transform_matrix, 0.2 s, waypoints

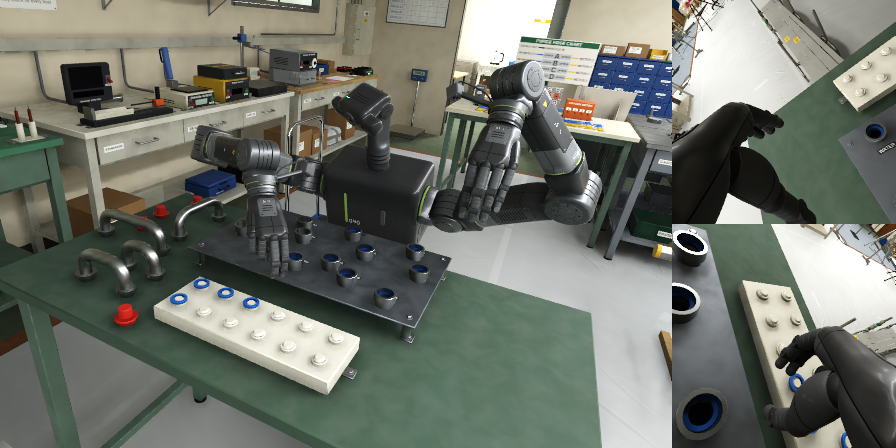R 585 -26 946, 0 0 -100, 70 72 0, 43, tips 15 17 125, 24 76 125, 6 76 126, -10 40 65, -22 40 58. L 473 315 1134, 0 0 -100, -100 0 0, 96, tips 15 12 123, 21 -106 124, 4 -106 125, -13 -107 122, -28 -104 102. Base. Camera 1240 398 1411, -83 -37 -43, -44 89 8
right matrix: -0.715 0.699 -0.002 0.585 0.699 0.715 -0.003 -0.026 -0.001 -0.003 -1.000 0.946; gripper: 0.043; thumb: 0.015 0.017 0.125; index: 0.024 0.076 0.125; middle: 0.006 0.076 0.126; ring: -0.010 0.040 0.065; little: -0.022 0.040 0.058
left matrix: 0.000 -1.000 -0.002 0.473 -1.000 0.000 -0.003 0.315 0.003 0.002 -1.000 1.134; gripper: 0.096; thumb: 0.015 0.012 0.123; index: 0.021 -0.106 0.124; middle: 0.004 -0.106 0.125; ring: -0.013 -0.107 0.122; little: -0.028 -0.104 0.102
base: 0.000 0.000 0.000

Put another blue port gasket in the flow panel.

right matrix: -0.712 0.702 0.005 0.633 0.702 0.712 0.000 -0.028 -0.004 0.003 -1.000 0.931; gripper: 0.044; thumb: 0.015 0.018 0.125; index: 0.024 0.075 0.125; middle: 0.006 0.077 0.126; little: -0.021 0.040 0.059
left matrix: 0.000 -1.000 -0.002 0.473 -1.000 0.000 -0.002 0.315 0.002 0.002 -1.000 1.135
